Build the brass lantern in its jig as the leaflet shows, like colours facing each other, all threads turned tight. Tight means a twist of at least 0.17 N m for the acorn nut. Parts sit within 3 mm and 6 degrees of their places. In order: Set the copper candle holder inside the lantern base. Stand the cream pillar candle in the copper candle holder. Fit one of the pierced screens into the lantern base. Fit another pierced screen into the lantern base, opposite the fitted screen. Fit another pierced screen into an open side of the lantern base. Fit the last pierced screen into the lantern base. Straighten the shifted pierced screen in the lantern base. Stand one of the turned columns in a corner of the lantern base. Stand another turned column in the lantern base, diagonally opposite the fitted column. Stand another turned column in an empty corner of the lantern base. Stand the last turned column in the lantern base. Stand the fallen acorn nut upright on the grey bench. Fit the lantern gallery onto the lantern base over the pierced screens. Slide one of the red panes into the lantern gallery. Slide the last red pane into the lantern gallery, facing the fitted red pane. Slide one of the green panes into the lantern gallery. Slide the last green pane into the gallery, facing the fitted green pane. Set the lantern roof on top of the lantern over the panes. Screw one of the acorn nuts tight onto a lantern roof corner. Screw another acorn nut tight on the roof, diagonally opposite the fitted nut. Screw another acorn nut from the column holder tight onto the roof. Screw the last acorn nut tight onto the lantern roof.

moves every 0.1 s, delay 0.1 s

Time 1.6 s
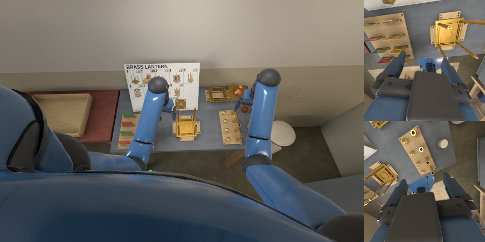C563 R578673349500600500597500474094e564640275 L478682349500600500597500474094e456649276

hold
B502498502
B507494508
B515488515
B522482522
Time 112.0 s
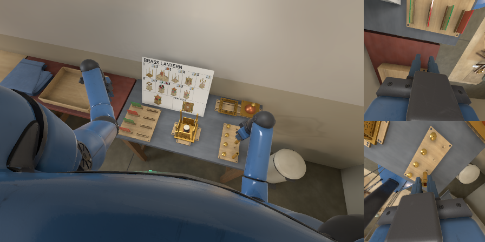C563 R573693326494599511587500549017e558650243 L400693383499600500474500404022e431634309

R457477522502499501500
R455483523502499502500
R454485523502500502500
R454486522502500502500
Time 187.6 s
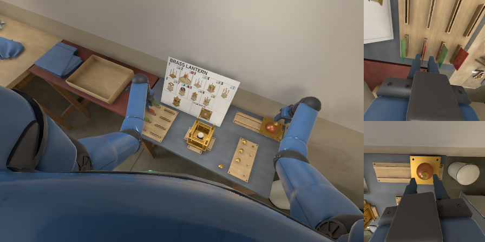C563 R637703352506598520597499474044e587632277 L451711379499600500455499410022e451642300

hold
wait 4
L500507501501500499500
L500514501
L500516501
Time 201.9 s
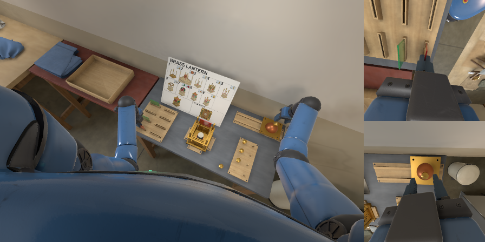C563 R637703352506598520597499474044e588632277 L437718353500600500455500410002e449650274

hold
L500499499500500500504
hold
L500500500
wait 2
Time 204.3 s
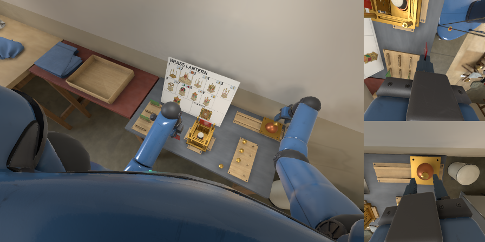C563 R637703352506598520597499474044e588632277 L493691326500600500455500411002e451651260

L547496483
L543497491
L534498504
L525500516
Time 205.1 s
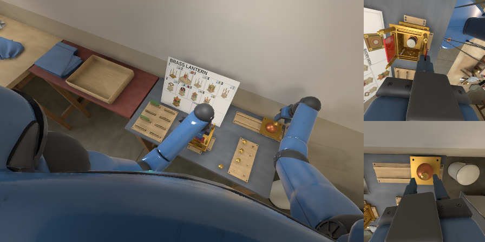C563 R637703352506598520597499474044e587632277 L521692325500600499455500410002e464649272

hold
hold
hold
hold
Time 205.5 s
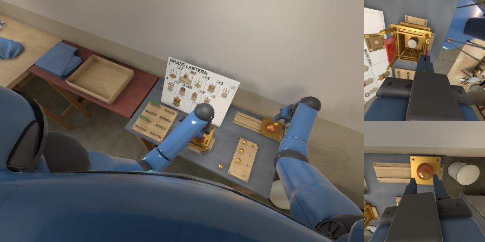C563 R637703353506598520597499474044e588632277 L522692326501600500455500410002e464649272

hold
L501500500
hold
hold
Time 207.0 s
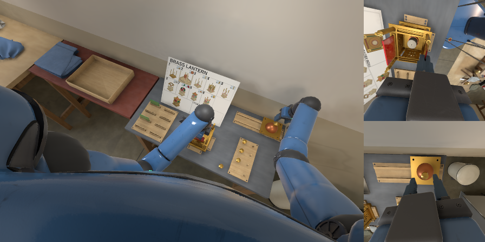C563 R637703352506598520597499474044e588632277 L522694326500600500455500410002e464649272

L500505500
L499505500
hold
L500500500501500500511
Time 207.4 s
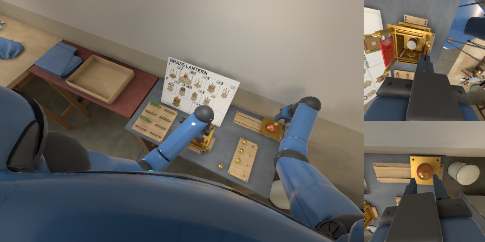C563 R637703352506598520597499474044e588632277 L522696326500600500455500410002e464649272

hold
hold
hold
hold
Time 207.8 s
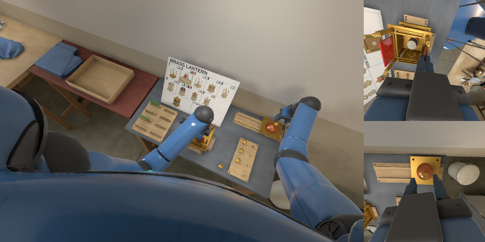C563 R637703353506598520597499474044e588632277 L522696326500600501455500410002e464649272

hold
hold
hold
hold
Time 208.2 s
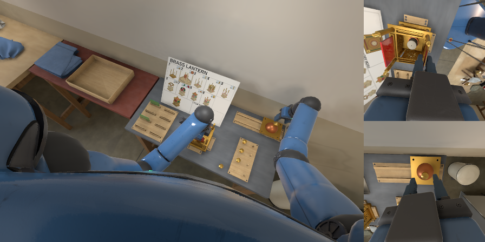C563 R637703352506598520597499474044e588632277 L522696326500600501455500410013e464649272

hold
hold
hold
hold
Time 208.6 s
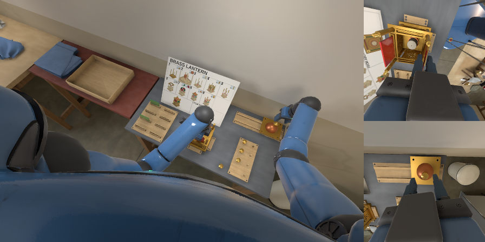C563 R637703352506598520597499474044e588632277 L522696326500600501455500410013e464649272

hold
hold
hold
hold
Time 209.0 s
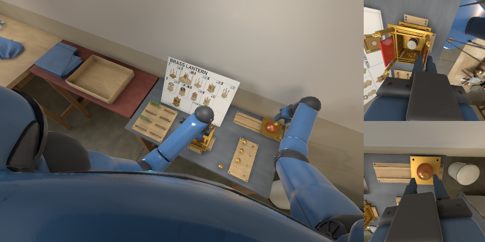C563 R637703352506598520597499474044e588632277 L522696326500600501455500410013e464649272

hold
hold
hold
hold
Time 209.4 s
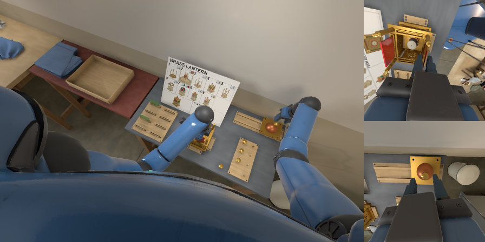C563 R637703352506598520597499474044e588632277 L522696326500600501455500410013e464649272

hold
hold
hold
hold
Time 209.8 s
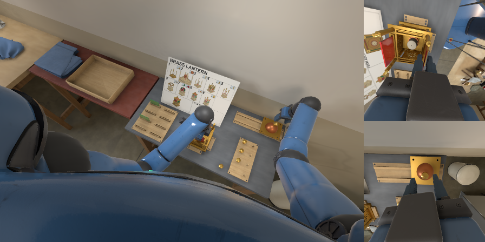C563 R637703352506598520597499474044e588632277 L522696326500600501455500410013e464649272

L499490500
L498480501
L494472507501500499500
L487469514502500498509
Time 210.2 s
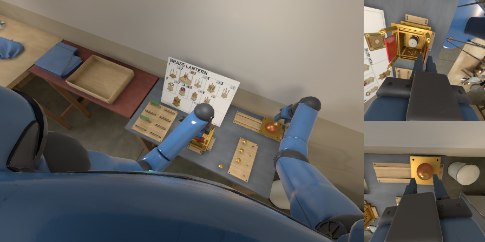C563 R637703352506598520597499474044e588632277 L521690326500600501455501411013e464649272

L477477524502500498500
L469487533502500498500
L466496537
L465502537501500500500
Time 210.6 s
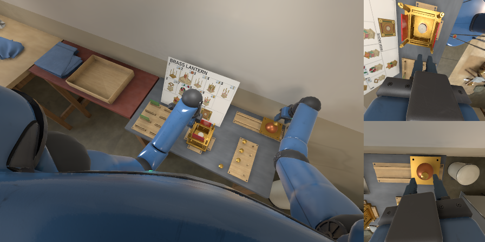C563 R637703353506598520597500474044e588632277 L510681338504600504456505411018e463649275

L465507536
L466510535501500501500
L466513535
L466515535500500501500
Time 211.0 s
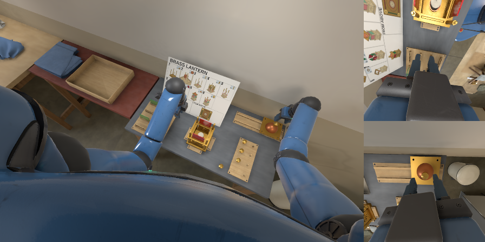C563 R637703352506598520597500474044e588632277 L495685354503600504456505411022e461648280

L467517534
L467519534500500501500
L467520534499500502500
L468521533
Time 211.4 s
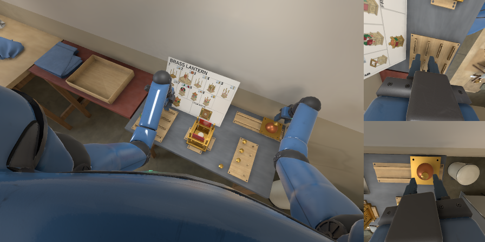C563 R637703352506598520597499474044e588632277 L478694372502600503455503411022e459644293

L468521533499500501500
L468521533499500501500
L468521533
L471521530500500501500
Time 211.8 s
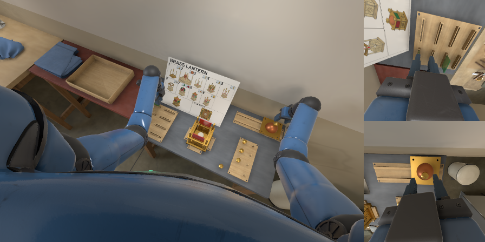C563 R637703352506598520597499474044e588632277 L465702385501600501455501411022e457640303

L479519521
L488516512500500501500
L496509505
L500502501
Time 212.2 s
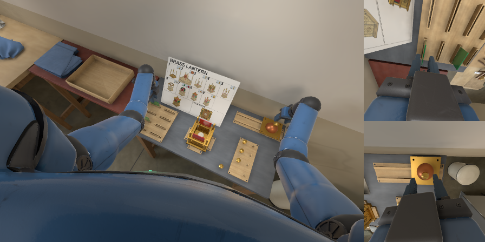C563 R637703352506598520597499474044e588632277 L457710393500600500455500411022e454633314

hold
hold
hold
hold
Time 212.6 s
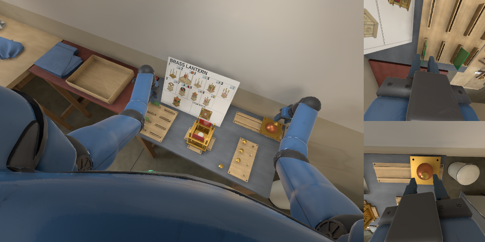C563 R637703352506598520597499474044e588632277 L457711393500600500455500411022e454632315

hold
L500507500
L500515500
L500517501
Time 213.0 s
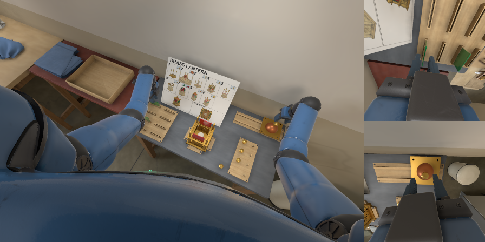C563 R637703352506598520597499474044e588632277 L457713393500600500455500411022e454632316

L500515500
L500509500
L500503500
hold
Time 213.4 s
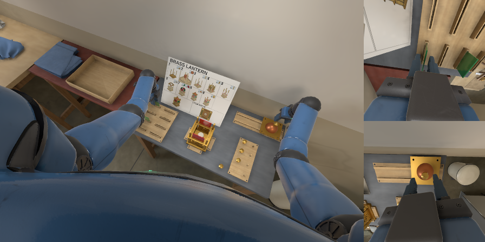C563 R637703352506598520597499474044e588632277 L457718393500600500455500411022e454629319

L500499499500499500493
hold
L500500500500500500500
L500500500500500500494
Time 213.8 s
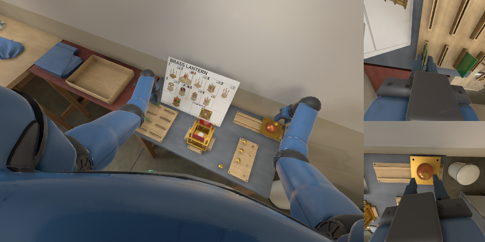C563 R637703352506598520597499474044e588632277 L457718393500600500456500410015e454629319

hold
L500500500500500500497
hold
L500500500500500500497
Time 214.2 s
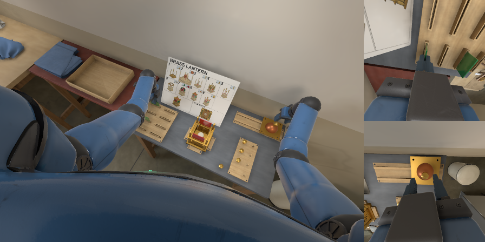C563 R637703352506598520597499474044e588632277 L457718393500600500456500410003e454629319

hold
hold
L500500499500500500504
hold
hold
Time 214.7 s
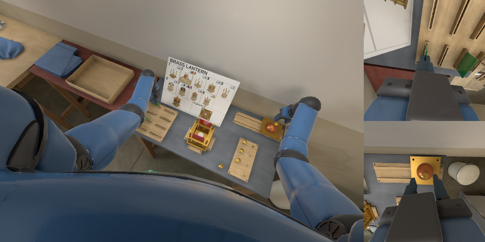C563 R637703352506598520597499474044e588632277 L457718393500600500456500410002e454629319

hold
hold
hold
hold
L500489500
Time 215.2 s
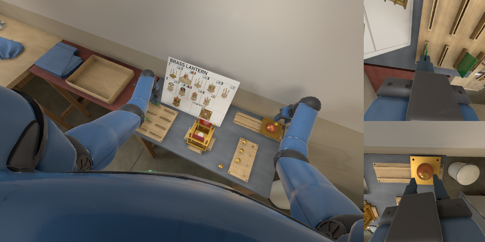C563 R637703352506598520597499474044e588632277 L457718393500600500456500410002e454629319

L500477500
L505464497500498500500
L511455491499495499500
L520456484499490499500
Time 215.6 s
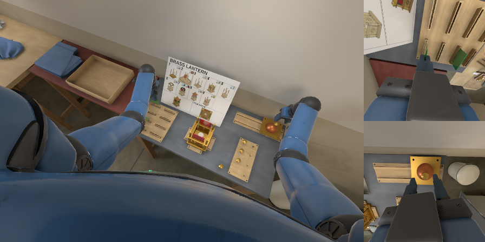C563 R637703352506598520597499474044e588632277 L459706392500600500458500409002e454633314

L529464478498485499500
L534474475498483498500
L536482474498482498500
L537486473498481498500
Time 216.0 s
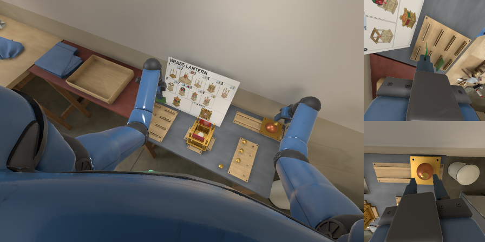C563 R637703352506598520597499474044e588632277 L472692382502600499480499402002e457639305

L537487473498481497500
L537487473498482497500
L536486473499482498500
L536486473499482498500
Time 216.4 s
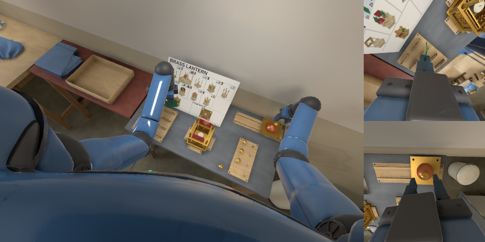C563 R637703352506598520597499474044e588632277 L488686370506600498508498400002e462642297

L537487474499482497500
L536487474499481497500
L536487474499481497500
L536486474500482497500
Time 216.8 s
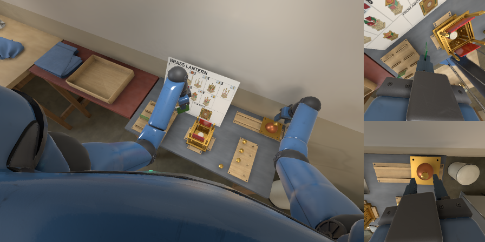C563 R637703352506598520597499474044e588632277 L504680358510600500536496407002e465645290

L536486474500482498500
L536487474500482498500
L536487475500482497500
L536486475500481497500
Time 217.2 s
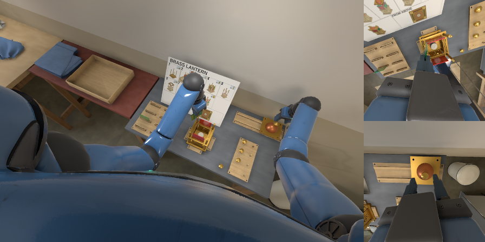C563 R637703352506598520597499474044e588632277 L520674347513599504560495420002e469645285

L535486474500481497500
L534486475501482497500
L533487476501483498500
L527488480501484498500
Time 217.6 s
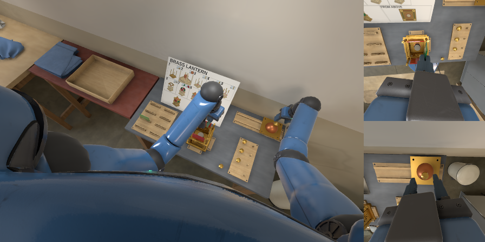C563 R637703352506598520597499474044e588632277 L536668336515598509580493440002e474645282

L518491485500486498500
L503501495499492500500
L490515503498497503500
L488532504495499505500
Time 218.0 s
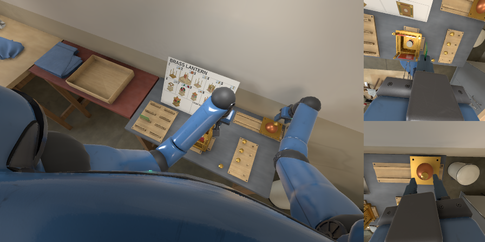C563 R637703353506598520597500474044e587632277 L541667331513598511589493455002e477645281

L492545501494499507500
L495547499494500508500
L498541498494500507500
L499528498497500504500
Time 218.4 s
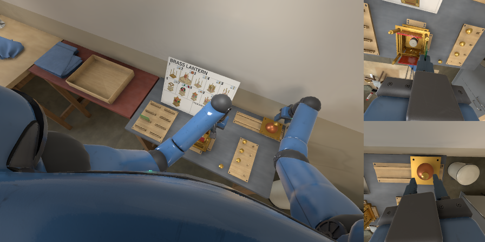C563 R637703352506598520597499474044e588632277 L538686331502600502590499456002e476645280

L499516499
L499507500500500500500
hold
hold
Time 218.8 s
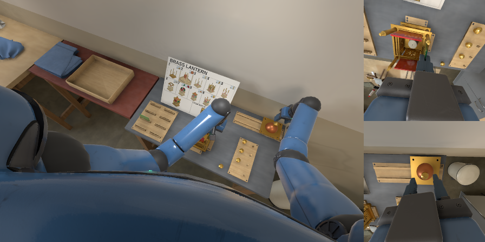C563 R637703352506598520597499474044e588632277 L538692331500600500590500456002e476645281

hold
hold
hold
hold
L500500499
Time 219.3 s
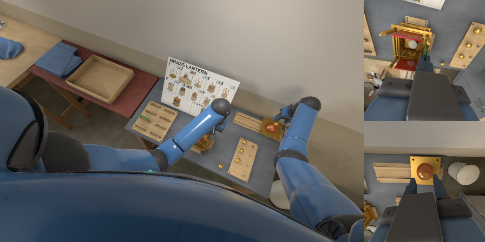C563 R637703352506598520597500474044e588632277 L538692331500600500590500456002e476645281

L500502499
L500503499
L500504499
L500504499
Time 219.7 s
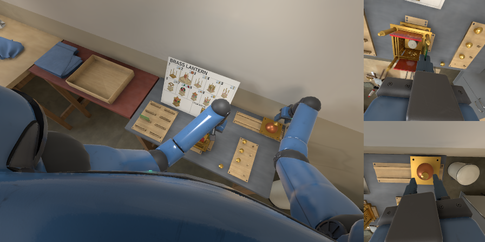C563 R637703352506598520597499474044e588632277 L538693331500600500590500456002e476645281

L500504499
L500504499
L500504500
L500504500
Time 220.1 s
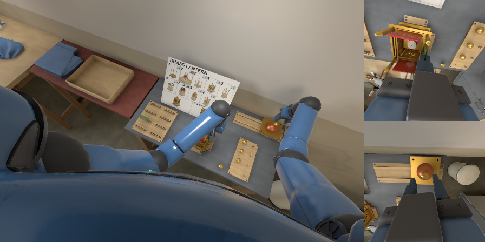C563 R637703352506598520597499474044e588632277 L538695331500600500590500456002e476645280

L500502500
L500501500500500500511
hold
hold
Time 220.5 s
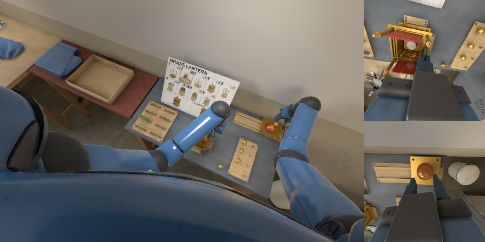C563 R637703352506598520597499474044e588632277 L538696331500600500590500456002e476645280

hold
hold
hold
hold
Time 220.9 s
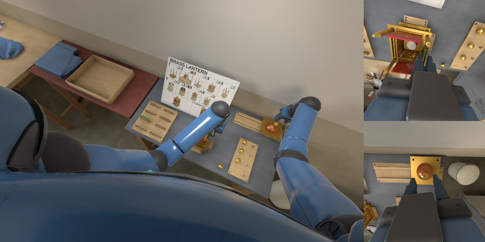C563 R637703352506598520597499474044e588632277 L538696331500600500590500456013e476645280

hold
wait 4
L500500499500500500495
hold
hold
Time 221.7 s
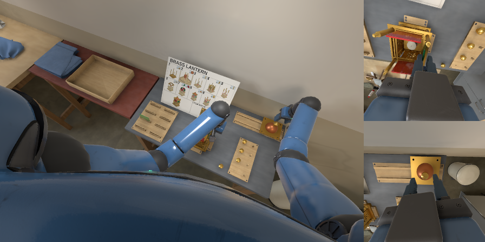C563 R637703352506598520597499474044e588632277 L538696331500600500590500456013e476645280

hold
L499499500500500500497
hold
L500500500
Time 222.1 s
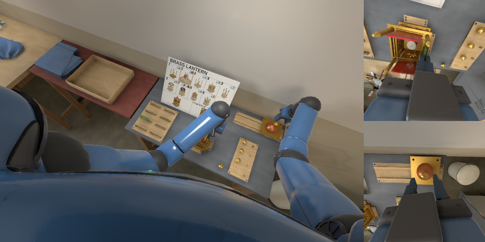C563 R637703352506598520597499474044e588632277 L538696331500600500590500456003e476645280

hold
L500500500500500500511
hold
hold
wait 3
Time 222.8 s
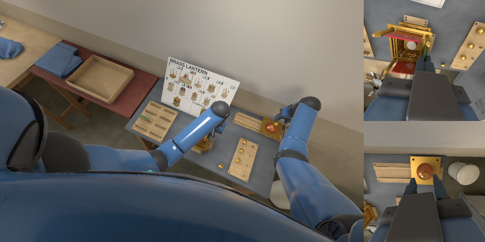C563 R637703352506598520597499474044e588632277 L538696331500600500590500456013e476645280

hold
hold
hold
hold
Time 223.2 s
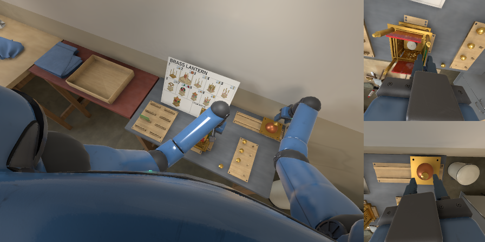C563 R637703352506598520597499474044e588632277 L538696331500600500590500456013e476645280

hold
hold
hold
L500489500
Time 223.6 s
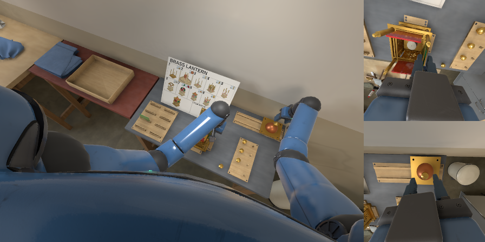C563 R637703352506598520597499474044e588632277 L538696331500600500590500456013e476645280

L498479500500501500500
L490473504500505500500
L479474508500510500509
L470486511500515500500
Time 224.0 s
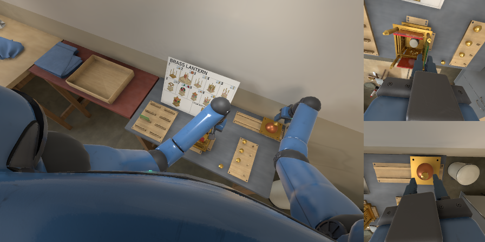C563 R637703352506598520597500474044e588632277 L536688331500600500588500453013e476645281

L464499513500518500500
L462507514500518500500
L461510514500518500500
L462511514500518501500
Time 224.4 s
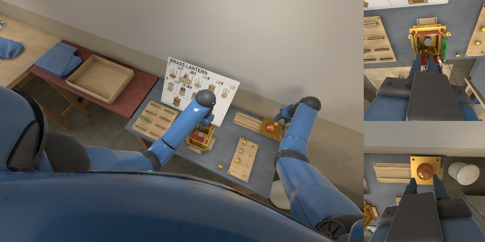C563 R637703352506598520597500474044e588632277 L521686337501600500574499432023e469647279

L463511514500518501500
L462510514501519500500
L462510514501519500500
L462511514500518501500
